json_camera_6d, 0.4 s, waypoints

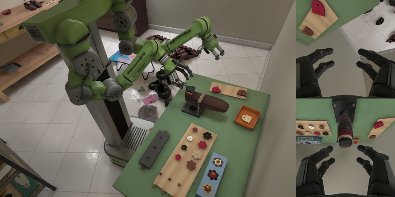R 204 -95 953, 73 67 13, 53 -67 52, 61, tips 18 -39 147, 18 38 147, -18 38 147, -18 -38 147. L 414 -278 1096, 55 38 74, -44 -62 65, 58, tips 18 37 137, 18 -37 137, -18 -37 137, -18 37 137. Base. Camera 1669, -12 -67 -73
{"right": {"position": [0.204, -0.095, 0.953], "rotation": [-0.440, 0.312, 0.842, 0.528, -0.669, 0.523], "gripper": 0.061, "thumb": [0.018, -0.039, 0.147], "index": [0.018, 0.038, 0.147], "middle": [-0.018, 0.038, 0.147], "ring": [-0.018, -0.038, 0.147]}, "left": {"position": [0.414, -0.278, 1.096], "rotation": [-0.710, 0.682, 0.177, -0.436, -0.623, 0.650], "gripper": 0.058, "thumb": [0.018, 0.037, 0.137], "index": [0.018, -0.037, 0.137], "middle": [-0.018, -0.037, 0.137], "ring": [-0.018, 0.037, 0.137]}, "base": [0.000, 0.000, 0.000]}

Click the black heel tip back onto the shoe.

{"right": {"position": [0.180, -0.110, 0.958], "rotation": [-0.445, 0.313, 0.839, 0.527, -0.666, 0.528], "gripper": 0.070, "thumb": [0.018, -0.043, 0.147], "index": [0.018, 0.043, 0.147], "middle": [-0.018, 0.043, 0.147], "ring": [-0.018, -0.043, 0.146]}, "left": {"position": [0.414, -0.278, 1.096], "rotation": [-0.710, 0.682, 0.177, -0.436, -0.623, 0.650], "gripper": 0.059, "thumb": [0.018, 0.037, 0.137], "index": [0.018, -0.036, 0.137], "middle": [-0.018, -0.037, 0.137], "ring": [-0.018, 0.037, 0.137]}, "base": [0.000, 0.000, 0.000]}
